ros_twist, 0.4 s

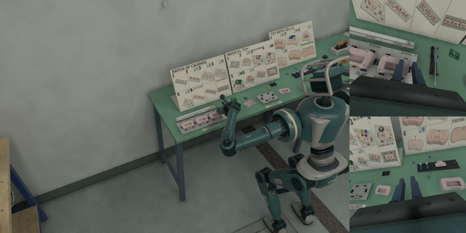R 473 -356 972, 82 13 -56, 15 -99 -1, 16. L 498 350 867, 70 5 -71, 4 -100 -3, 22. Base. Camera -792 1158 2242, 68 -25 -68, -40 -92 -6

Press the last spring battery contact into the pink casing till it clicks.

right_twist: {linear: {x: 0.000, y: 0.000, z: 0.000}, angular: {x: 0.00, y: 0.00, z: 0.00}}
right_gripper: {position: 0.016}
left_twist: {linear: {x: -0.002, y: 0.002, z: -0.011}, angular: {x: 0.00, y: 0.00, z: 0.00}}
left_gripper: {position: 0.022}
cmd_vel: {linear: {x: 0.000, y: 0.000}, angular: {z: 0.000}}
